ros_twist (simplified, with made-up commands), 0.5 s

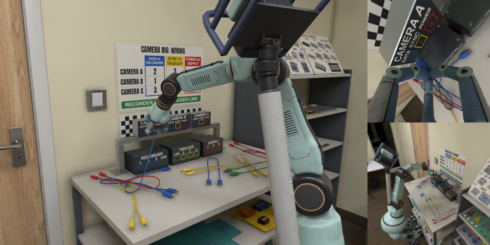R 573 182 1030, 59 4 -80, -80 -3 -59, 2, tips 0 -7 130, 9 4 132, -8 4 133. Base. Camera -403 773 1296, 77 -61 -20, -62 -79 0

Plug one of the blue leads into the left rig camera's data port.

twist: {linear: {x: 0.022, y: 0.005, z: -0.006}, angular: {x: -0.01, y: -0.04, z: 0.05}}
gripper: {position: 0.000}
thumb: {thumb_x: 0.000, thumb_y: 0.000, thumb_z: 0.000}
index: {index_x: 0.000, index_y: 0.000, index_z: 0.000}
middle: {middle_x: 0.000, middle_y: 0.000, middle_z: 0.000}
cmd_vel: {linear: {x: 0.000, y: 0.000}, angular: {z: 0.000}}
